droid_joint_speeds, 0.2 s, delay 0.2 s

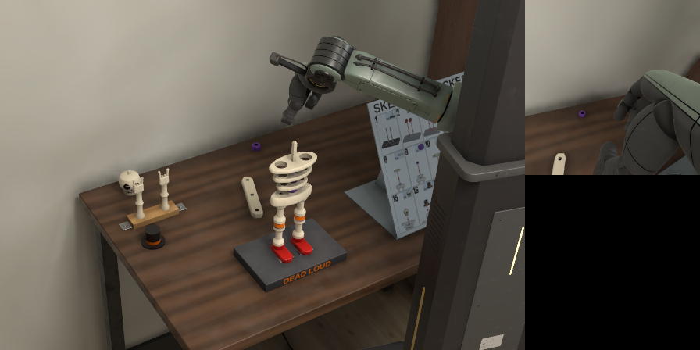R joints -58 -18 123 -36 -85 90, 367 239 212, 16 29 -94, 88 -48 0, 22, tips 22 27 129, 22 84 131, 8 53 90, -13 48 80. Torso joints 775. Base. Camera -1129 777 1216, 76 -25 -60, -28 -96 3

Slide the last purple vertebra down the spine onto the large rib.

[0.24, 0.36, -0.81, -0.11, 0.30, 0.52, 0.82, 0.000, 0.000, 0.000, 0.000, 0.000, 0.000, 0.000, 0.000, 0.000, 0.000, 0.002, 0.005, 0.000, 0.000, 0.000, 0.00]
